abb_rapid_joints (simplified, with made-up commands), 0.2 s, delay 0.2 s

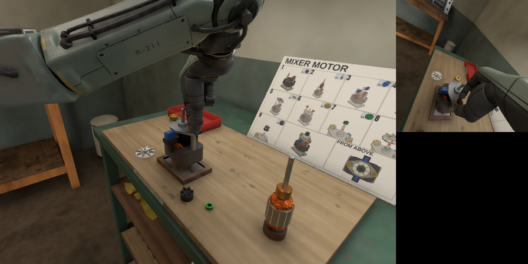R joints 4 32 79 39 -107 -76, 650 83 157, 0 0 -100, 8 100 0, 8, tips 20 37 149, 21 74 150, 9 54 76, -13 51 67. Torso joints 726. Camera 524 -346 350, 27 86 -43, 96 -29 2
MoveAbsJ [4.1,32.3,79.2,39.2,-106.7,-76.4], v10, fine, tool0;
g_MoveTo 7.9;
Set_thumb [20.2,36.9,148.9];
Set_index [21.3,74.1,149.5];
Set_middle [8.6,53.7,75.6];
Set_ring [-13.3,51.5,67.3];
Set_torso [725.6];

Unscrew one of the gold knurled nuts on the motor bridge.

MoveAbsJ [3.4,24.0,93.2,31.9,-95.9,-51.2], v300, fine, tool0;
g_MoveTo 11.6;
Set_thumb [20.2,35.1,148.8];
Set_index [20.3,77.1,149.5];
Set_middle [8.5,53.9,76.2];
Set_ring [-13.3,50.7,67.9];
